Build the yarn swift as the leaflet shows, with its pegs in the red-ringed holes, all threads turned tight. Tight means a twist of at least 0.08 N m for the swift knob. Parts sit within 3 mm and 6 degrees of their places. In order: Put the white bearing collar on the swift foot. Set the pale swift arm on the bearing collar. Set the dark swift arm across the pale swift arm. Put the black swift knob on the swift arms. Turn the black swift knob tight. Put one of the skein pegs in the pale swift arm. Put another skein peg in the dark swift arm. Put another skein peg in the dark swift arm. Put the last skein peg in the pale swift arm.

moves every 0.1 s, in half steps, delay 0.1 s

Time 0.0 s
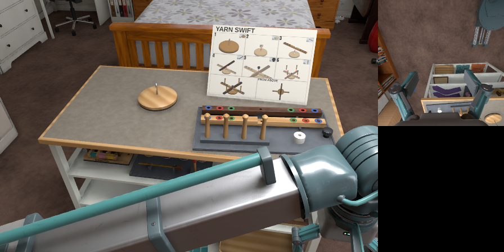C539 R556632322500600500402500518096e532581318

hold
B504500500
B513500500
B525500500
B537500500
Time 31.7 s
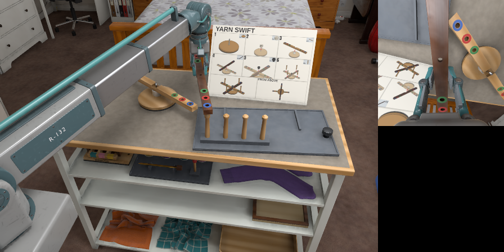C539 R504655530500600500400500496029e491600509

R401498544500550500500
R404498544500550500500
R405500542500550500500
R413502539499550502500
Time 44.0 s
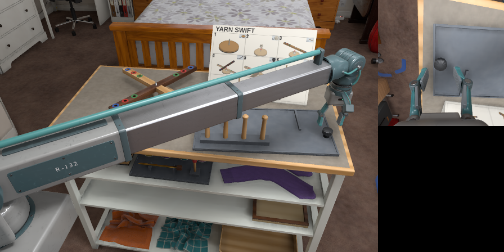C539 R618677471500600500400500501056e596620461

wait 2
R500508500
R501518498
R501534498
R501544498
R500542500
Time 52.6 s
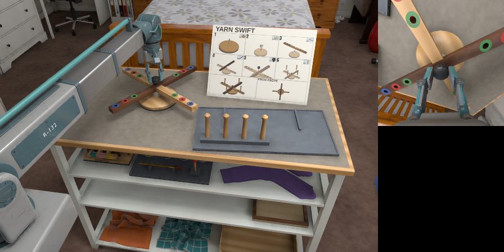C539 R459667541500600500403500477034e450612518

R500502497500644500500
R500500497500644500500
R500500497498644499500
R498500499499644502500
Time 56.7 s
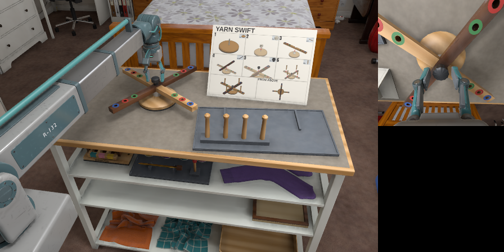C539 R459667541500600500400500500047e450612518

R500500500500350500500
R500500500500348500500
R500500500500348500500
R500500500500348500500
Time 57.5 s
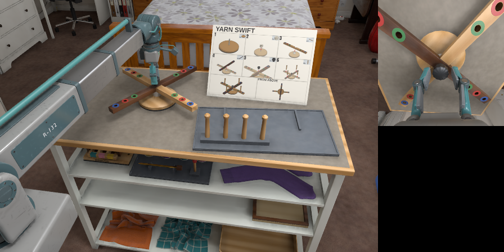C539 R459667541500600500502500400047e450612518

R500500500500484500460
hold
R500502500500502500460
R501502498500544500500
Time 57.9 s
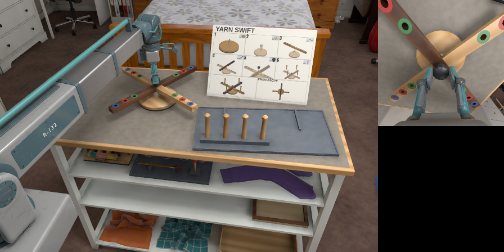C539 R459667541500600500516500401035e450612518

R501502498500590500500
R501502498500626500500
R501502498500644500500
R501502498500650500500
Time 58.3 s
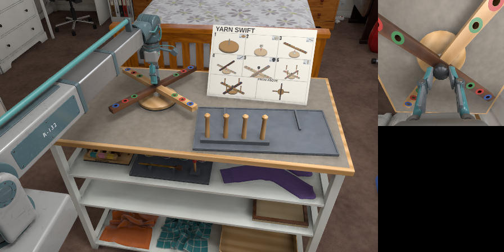C539 R459667541500600500480500402034e450612518

R500502497500652500500
R500502497500654500500
R500502497500654500500
R500500497500654500500
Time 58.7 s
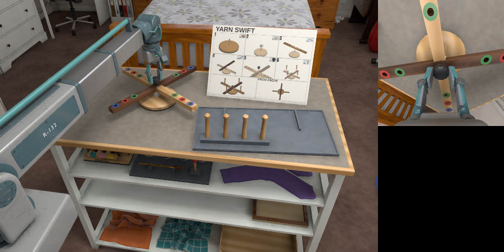C539 R459667541500600500415500448034e450612518

R500500497500654500500
R500500497499654502500
R500500497499654502500
R500500497500654500500
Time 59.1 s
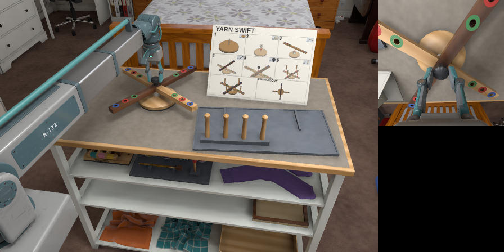C539 R459667541500600500404500528034e450612518

R500500497500654500500
R500500497500654500500
R500500497500654500500
R498500499500654500500
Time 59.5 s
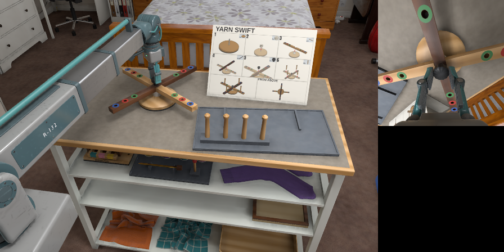C539 R460667541500600500457500590034e450612518

R498500499500652500500
R498500499500652500500
R498500499500652500500
R498500499500652500500
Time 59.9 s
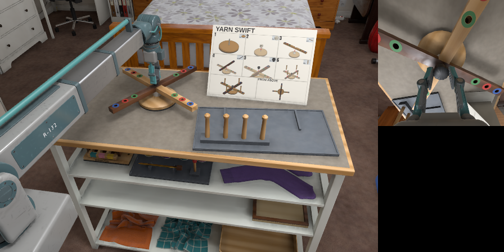C539 R460667541500600500538500593034e450612518

R498500499500652500500
R498500499500652500500
R498500499500646500513
R500500500500606500500
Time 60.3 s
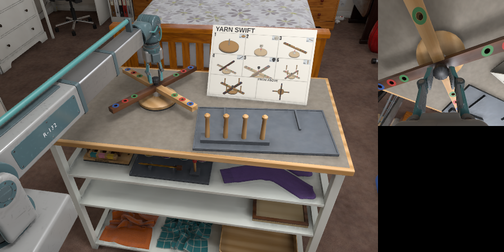C539 R459667541500600500594500534034e450612518

R500500500500562500500
hold
hold
R500500500
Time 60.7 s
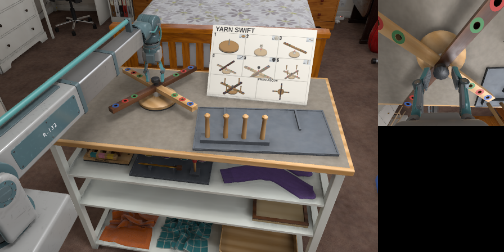C539 R459667541500600500599500489047e450612518

hold
hold
R500500500500454500500
R500500500500408500500
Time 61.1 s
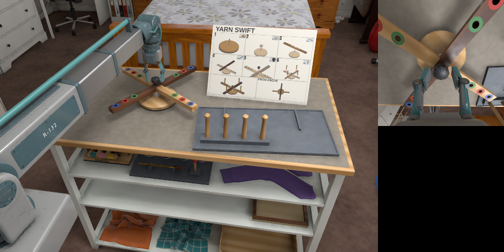C539 R459668541500600500599500489047e450612518

R500500500500372500500
R500500500500358500500
R500500500500352500500
R500500500500350500500
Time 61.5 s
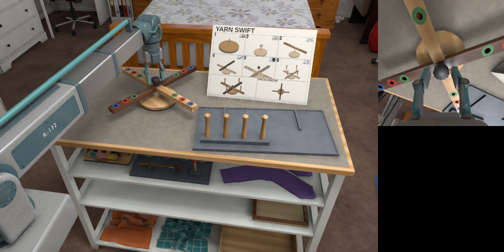C539 R459668541500600500585500552047e450612518

R500500500500348500500
R500500500500348500500
R500500500500350500500
R500500500500350500500
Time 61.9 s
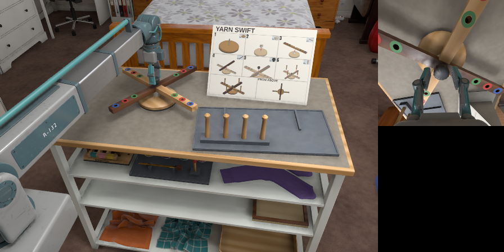C539 R459668541500600500519500598047e450612518

R500500500500350500500
R500500500500348500500
R500500500500348500500
R500500500500348500500
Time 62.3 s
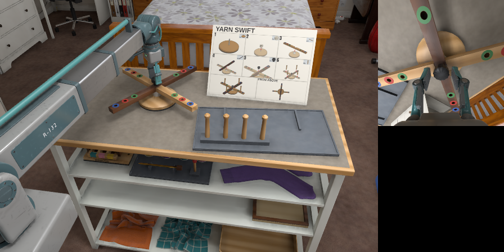C539 R459668541500600500441500581047e450612518

R500500500500350500500
R500500500500350500500
R500500500500350500500
R500500500500350500500
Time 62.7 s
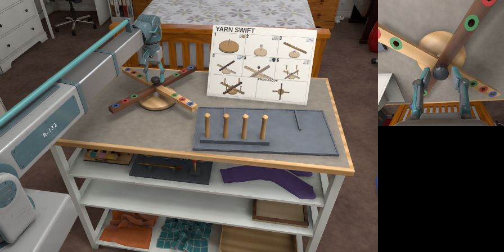C539 R459668541500600500401500511047e450612518

R500500500500348500500
R500500500500348500500
R500500500500348500500
R500500500500356500500
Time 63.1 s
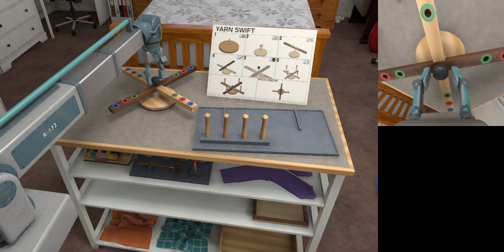C539 R459668541500600500425500434047e450612518

R500500500500396500500
R500500500500440500460
R500500500500470500460
R500502500500484500460
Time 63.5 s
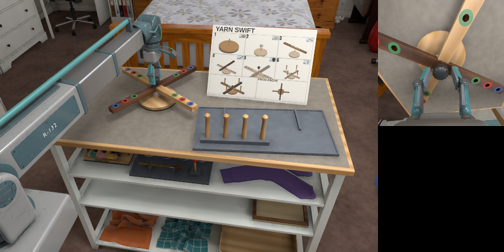C539 R459668541500600500470500405047e450612518

hold
R500500500500502500460
R500500497500544500500
R500500497500590500500
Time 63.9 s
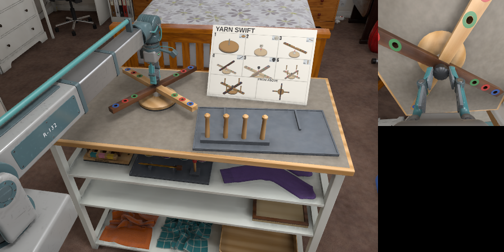C539 R459668541500600500473500404034e450612518

R500500497500626500500
R500500497500644500500
R500500497500650500500
R500500497500652500500
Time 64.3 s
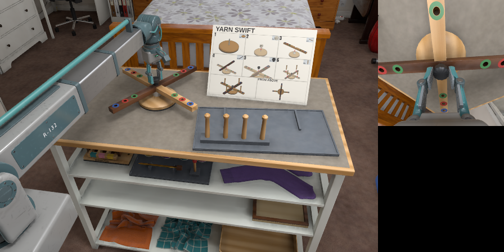C539 R459668541500600500420500440034e450612518

R500500497500654500500
R500500497500654500500
R500500497499654502500
R500500497499654502500
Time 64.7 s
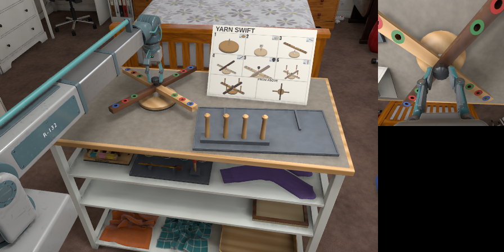C539 R459668541500600501402500518034e450612518

R500500497499654502500
R498500499499654502500
R498500499499654502500
R498500499499652502500
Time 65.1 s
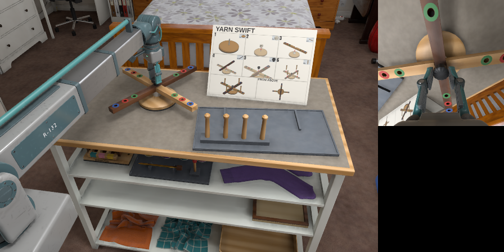C539 R459668541500600500448500585034e450612518

R500500497499652502500
R500500497499654502500
R500500497500654500500
R498500499500654500500
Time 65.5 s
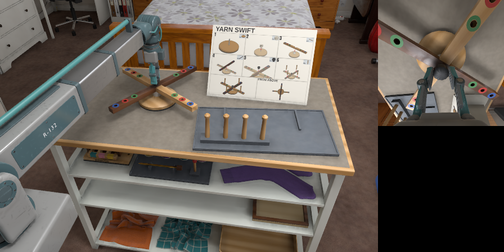C539 R459668541500600500528500596034e450612518

R498500499500654500500
R498500499499654502500
R498500499499654502500
R498500499500646500513
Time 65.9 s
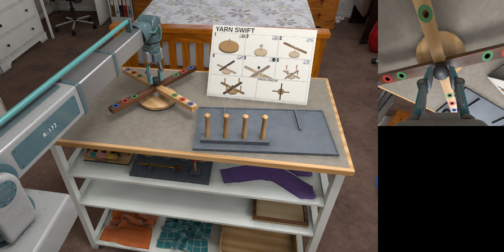C539 R459668541500600500590500544034e450612518

R498500499500606500500
R500500497500562500500
hold
hold
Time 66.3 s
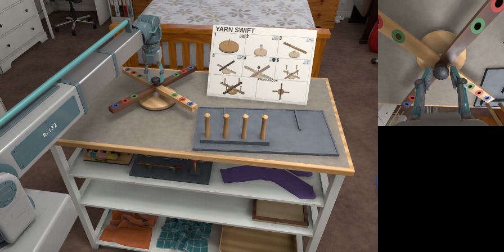C539 R459668541500600500599500490047e450612518

R502500501
hold
hold
R500500500500454500500
R500500500500410500500
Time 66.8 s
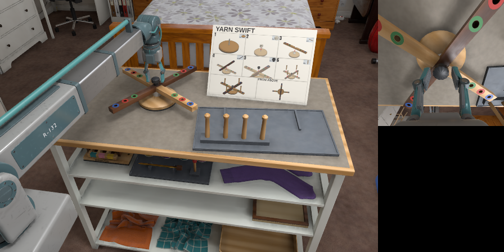C539 R459668541500600500599500487047e450612518

R500500500500374500500
R500500500500360500500
R500500500500354500500
R500500500500352500500
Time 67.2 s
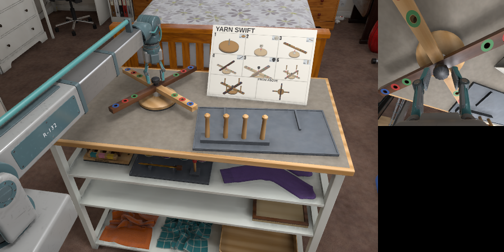C539 R459668541500600500591500542047e450612518

R500500500500352500500
R500500500500352500500
R500500500500352500500
R500500500500352500500
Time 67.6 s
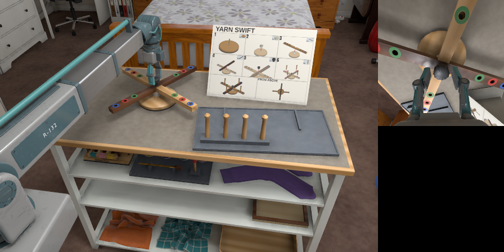C539 R459668541500600500532500595047e450612518

R500500500500352500500
R500500500500352500500
R500500500500352500500
R500500500500352500500
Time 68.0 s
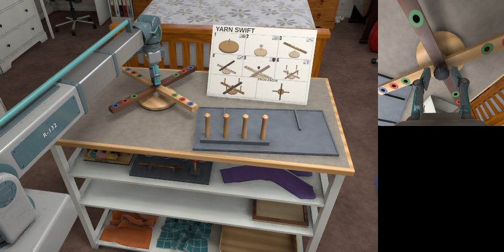C539 R459668541500600500453500588047e450612517

R500500500500352500500
R500500500500354500500
R500500500500354500500
R500500500500352500500
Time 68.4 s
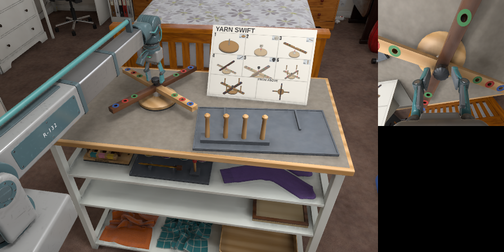C539 R459668541500600500404500527047e450612518

R500500500500352500500
R500500500500352500500
R500500500500352500500
R500500500500352500500
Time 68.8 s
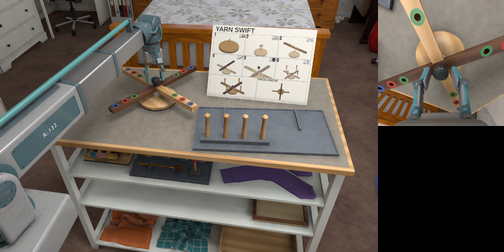C539 R459668541500600500414500449047e450612518

R500500500500352500500
R500498500500360500500
R500498500500396500500
R500500500500440500460
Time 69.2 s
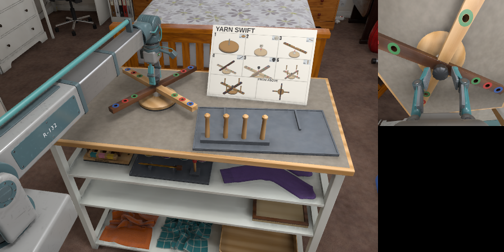C539 R459668541500600500477500403047e450612518

R500502500500470500460
R500502500500484500460
R500502500500492500460
R498500499500504500463
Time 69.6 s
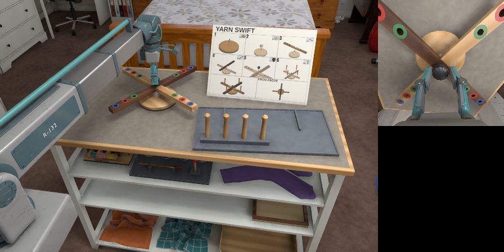C539 R459668541500600500505500400036e450612518

R498502499500544500500
R498502499500588500500
R498502499500622500500
R498502499500640500500
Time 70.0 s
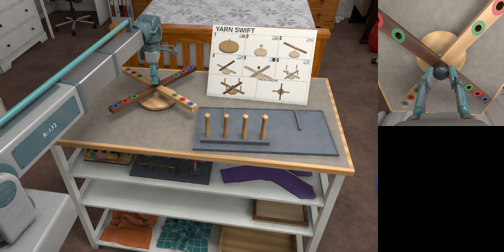C539 R459668541500600500488500401034e450612518

R500500497500648500500
R500500497500650500500
R498500499500650500500
R498500499500650500500
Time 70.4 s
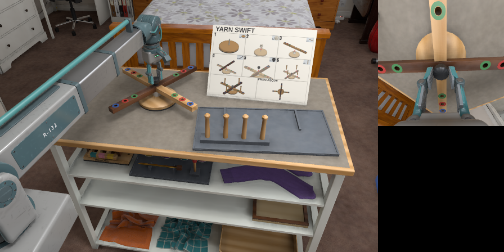C539 R459668541500600500422500437034e450612518

R498500499500650500500
R498500499500650500500
R498500499500650500500
R498500499500650500500
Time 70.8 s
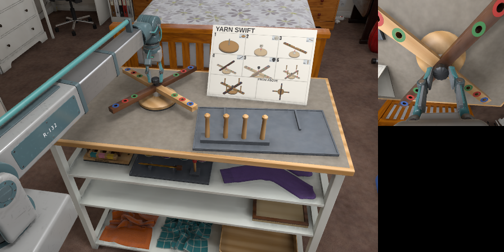C539 R459668541500600500401500514034e450612518

R498500499500650500500
R500500497499650502500
R500500497499650502500
R500500497499650502500
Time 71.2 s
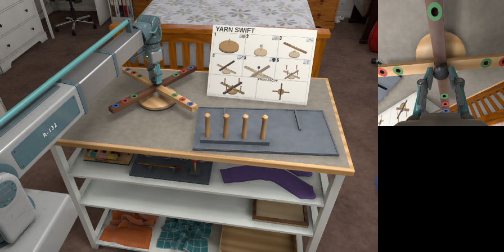C539 R459668541500600500442500582034e450612518

R498500499499650502500
R498500499499650502500
R498500499499650502500
R500500497500650500500
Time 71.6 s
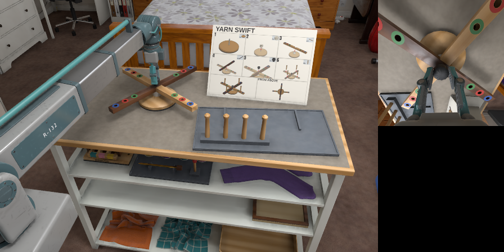C539 R459668541500600500520500598034e450612518

R500500497500650500500
R500500497499642502500
R500500497499604502500
R500500497499562502500
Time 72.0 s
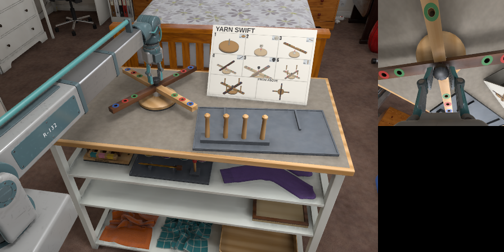C539 R459668541500600500584500554034e450612518

hold
hold
hold
hold
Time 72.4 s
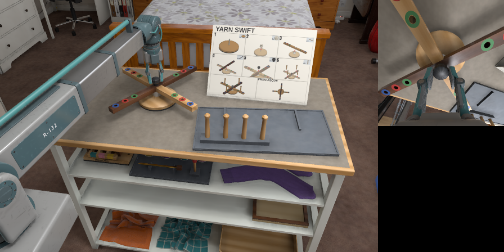C539 R460668541500600500595500531034e450612518

hold
R500500500500504500517
hold
hold
hold
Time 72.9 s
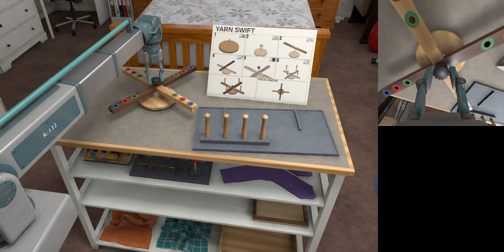C539 R459668541500600500595500530043e450612518

hold
hold
R500492500
R501482498
R512470484500498500500
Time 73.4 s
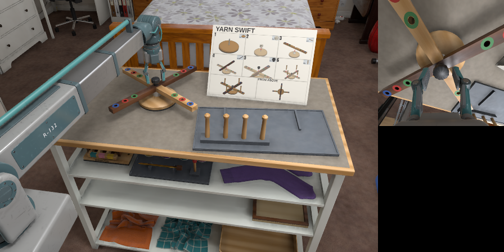C539 R460668541500600500596500529051e450612518

R528458461500494500500
R546458434500492500500
R563466412500490500500
R572476399500490500491
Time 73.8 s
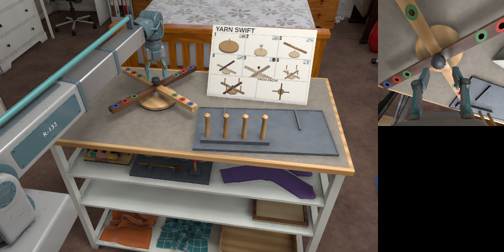C539 R463662536500600500595500532051e453607513

R579484391500490500500
R582490388500492500500
R580492387500492500500
R580492387498490499500
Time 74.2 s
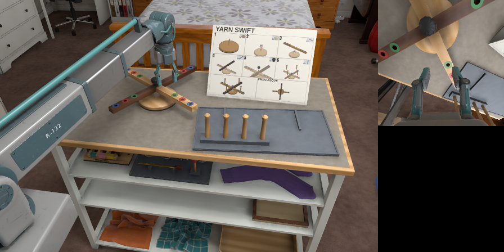C539 R475659519500600500593500537046e463605498

R582492388498490499500
R583492387498490499500
R583492387500490500500
R581492385500492500500
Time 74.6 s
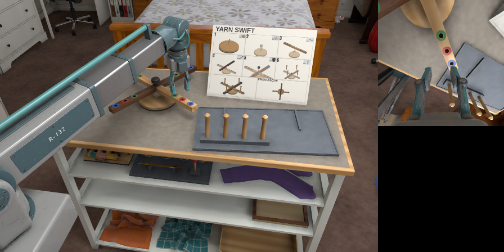C539 R488658502500600500591500542042e474604481

R580492387498492499500
R579492391498492499500
R574494397498492499500
R563494412500492500500
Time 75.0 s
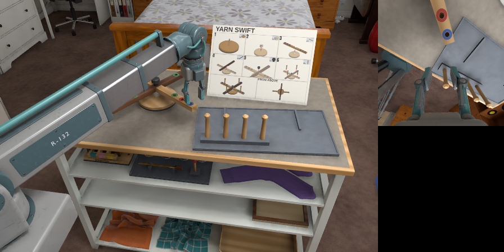C539 R501656483500600500589500546042e484603465

R546496434
R531498458
R516500479498498499500
hold
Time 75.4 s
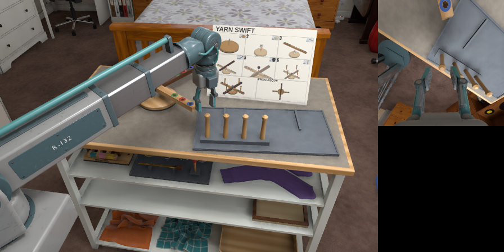C539 R510656472499600501587500549042e491602455

hold
hold
R500500500
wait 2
R502512501
R500526503
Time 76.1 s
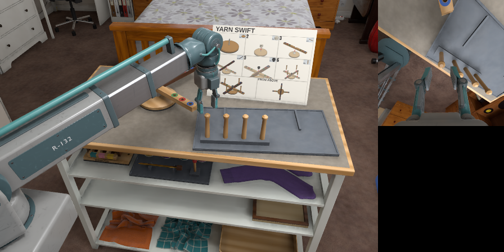C539 R511656470500600500587500549042e492602454

R502550504
R500568506
R500580503
R500584503
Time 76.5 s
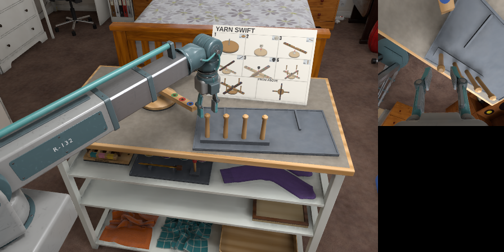C539 R511662471500600500587500549042e492607454

R500572500
R500556500500500500460
R500534500500500500460
R500518500500500500460
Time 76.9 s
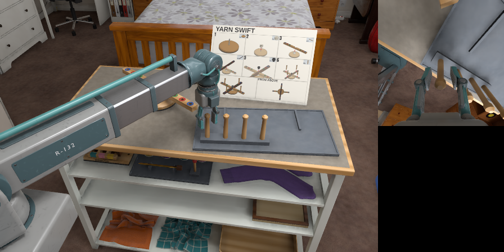C539 R511674471500600500587500549042e492618455

R500508500
R500504500500500500466
hold
hold
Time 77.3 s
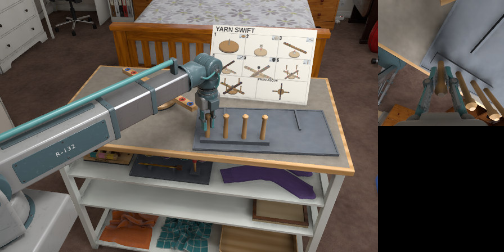C539 R511676471500600500587500549015e492620455

hold
hold
hold
R500488500
R500472500
